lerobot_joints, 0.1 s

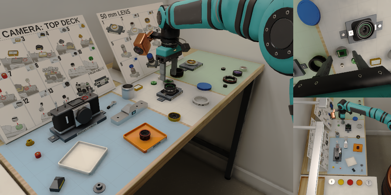R joints 34 28 74 0 77 -33, 782 -484 40, 0 0 -100, 2 100 0, 63. Camera 305 229 419, 56 -67 -49, -77 -64 -1
{"j1.pos": 33.9, "j2.pos": 28.1, "j3.pos": 74.3, "j4.pos": -0.1, "j5.pos": 77.4, "j6.pos": -33.0, "grip.pos": 57}

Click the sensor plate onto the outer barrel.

{"j1.pos": 33.9, "j2.pos": 28.2, "j3.pos": 74.9, "j4.pos": -0.1, "j5.pos": 76.7, "j6.pos": -32.9, "grip.pos": 57}
